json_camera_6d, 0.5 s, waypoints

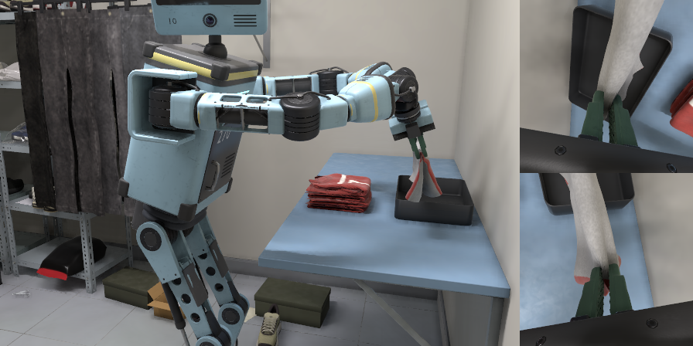R 455 -56 1356, 41 80 44, 90 -28 -34, 9. L 509 -105 1539, 40 82 41, -90 27 35, 8. Base. Camera 1361, 0 -97 -25
{"right": {"position": [0.455, -0.056, 1.356], "rotation": [0.150, -0.533, 0.833, 0.899, -0.277, -0.339], "gripper": 0.009}, "left": {"position": [0.509, -0.105, 1.539], "rotation": [-0.172, 0.509, -0.844, -0.899, 0.269, 0.346], "gripper": 0.008}, "base": [0.000, 0.000, 0.000]}

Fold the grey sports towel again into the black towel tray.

{"right": {"position": [0.454, -0.056, 1.355], "rotation": [0.157, -0.528, 0.835, 0.898, -0.276, -0.343], "gripper": 0.005}, "left": {"position": [0.509, -0.105, 1.539], "rotation": [-0.164, 0.511, -0.844, -0.901, 0.272, 0.339], "gripper": 0.004}, "base": [0.006, 0.042, 0.000]}
